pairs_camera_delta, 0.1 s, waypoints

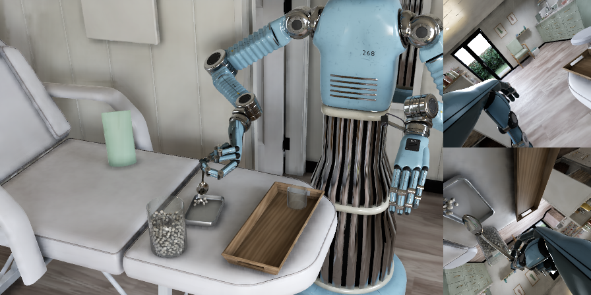R -46 49 1670, -95 19 -23, 29 80 -52, 0, tips 16 79 126, 26 92 126, 6 91 126, -10 64 58, -22 63 51. L 461 124 1506, 4 89 46, 38 -44 81, 108, tips 16 -23 126, 25 -155 127, 7 -155 127, -11 -156 122, -28 -156 103. Camera 1002, -4 -89 -46

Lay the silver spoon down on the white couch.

R: position x=-10 y=-4 z=+9 rotation rx=+2.2 ry=-5.1 rz=-5.6 thumb thumb_x=+2 thumb_y=+13 thumb_z=-6 index index_x=-2 index_y=-6 index_z=-3 middle middle_x=+0 middle_y=-7 middle_z=-2 ring ring_x=+0 ring_y=+0 ring_z=+0 little little_x=+1 little_y=-1 little_z=+0 | L: position x=+0 y=+0 z=+0
